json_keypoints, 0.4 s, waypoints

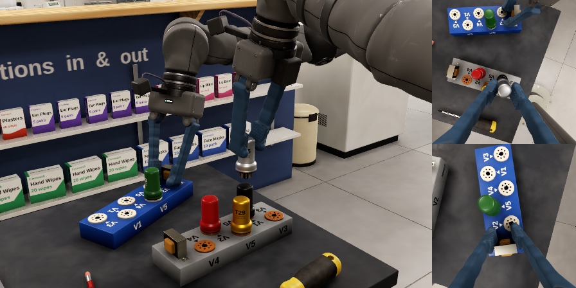R 696 -97 47, 19 29 -94, 85 -53 0, 27. L 552 34 159, 18 -18 -97, -72 -69 -1, 24. Camera 615 708 407, -2 -94 -35, -100 3 -2
{"right": {"points": [673.6, -132.2, 159.8, 676.3, -84.7, 47.2, 715.7, -109.5, 47.3]}, "left": {"points": [530.0, 55.9, 274.5, 536.4, 19.1, 158.3, 568.0, 49.4, 158.7]}}

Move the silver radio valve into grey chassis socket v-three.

{"right": {"points": [672.9, -133.6, 141.1, 686.3, -93.8, 28.3, 703.2, -104.5, 28.3]}, "left": {"points": [492.3, 62.1, 273.7, 501.5, 32.1, 157.5, 517.6, 44.3, 157.3]}}
